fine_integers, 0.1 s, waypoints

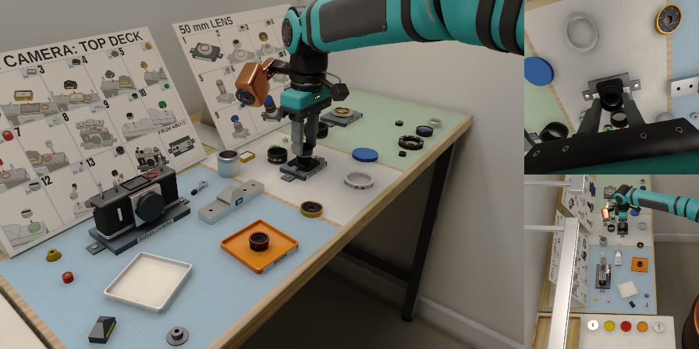R 724 -412 57, 0 0 -100, 2 100 0, 36. Camera 305 229 419, 56 -67 -49, -77 -64 -1
72418,-41180,5667,-236,-31372,-54,3640

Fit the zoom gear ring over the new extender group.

72406,-41152,4971,-288,-31372,-68,2642
